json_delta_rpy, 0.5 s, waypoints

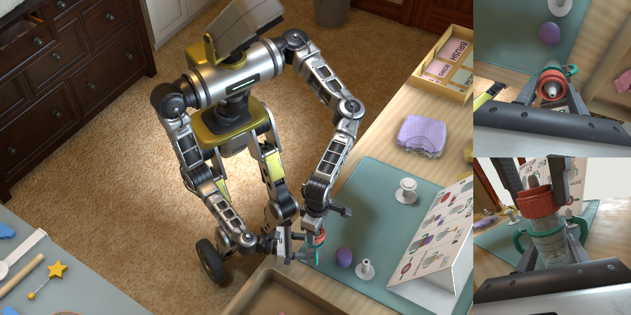R 511 -8 799, 50 85 -16, 86 -51 1, 55. L 512 -5 877, 0 0 -100, 51 -86 0, 54. Base. Camera 1301 -578 2360, -60 27 -75, 49 87 -8

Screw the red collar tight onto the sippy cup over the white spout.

{"right": {"position": {"x": 0.0, "y": 0.2, "z": -0.9}, "rotation": {"roll": -0.1, "pitch": 0.2, "yaw": 0.0}, "grip": 0.41}, "left": {"position": {"x": -0.2, "y": 0.6, "z": -5.1}, "rotation": {"roll": 0.0, "pitch": 0.0, "yaw": 58.8}, "grip": 0.44}, "base": {"forward": -0.1, "left": 0.1, "turn_left": 0.0}}
